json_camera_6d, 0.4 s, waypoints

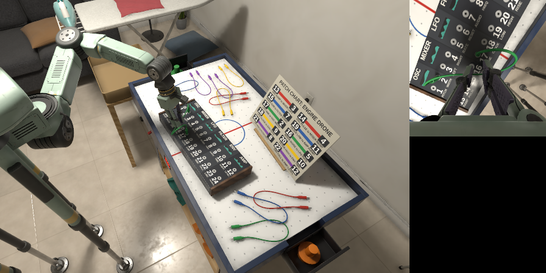R -108 -63 1064, 21 71 68, -52 67 -54, 21. Base. Camera 1660, 0 -63 -78
{"arm": {"position": [-0.108, -0.063, 1.064], "rotation": [0.829, 0.240, -0.505, -0.519, 0.666, -0.536], "gripper": 0.021}, "base": [0.000, 0.000, 0.000]}

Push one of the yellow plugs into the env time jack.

{"arm": {"position": [-0.109, -0.161, 0.943], "rotation": [0.842, 0.293, -0.452, -0.519, 0.666, -0.536], "gripper": 0.021}, "base": [0.000, 0.000, 0.000]}
